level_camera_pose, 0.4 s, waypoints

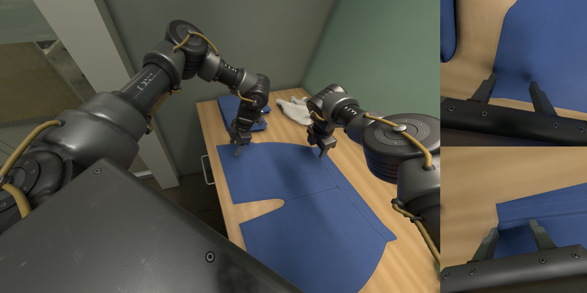R 423 554 426, 33 94 8, 24 0 -97, 60. L 65 562 442, -18 98 -5, 24 0 -97, 62. Base. Head 32 52. Camera 1446, 0 78 62, 100 0 0
R606638356533594508524500403060 L516640360482598495524500403062 B500500500 E500500

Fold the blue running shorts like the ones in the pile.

L516641360483598496524500403059
